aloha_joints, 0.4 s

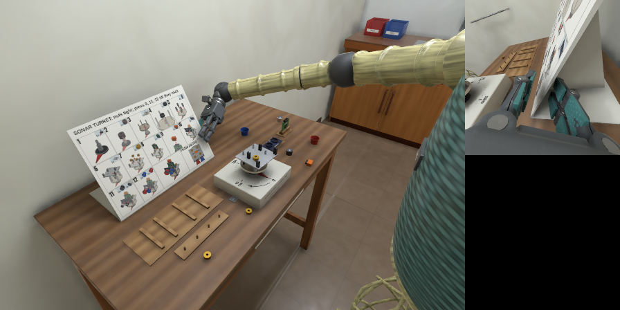R joints 63 40 99 56 146 78 -72, 854 -218 90, -19 89 -41, 87 -4 -49, 36. Torso joints 839. Base. Camera 238 427 648, 47 -65 -59, -81 -58 0
[1.108, 0.690, 1.726, 0.985, 2.541, 1.358, -1.257, 0.32, 0.839, 0.000, 0.000, 0.000]

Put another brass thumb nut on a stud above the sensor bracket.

[1.145, 0.718, 1.722, 0.943, 2.526, 1.411, -1.263, 0.32, 0.839, 0.000, 0.000, 0.000]
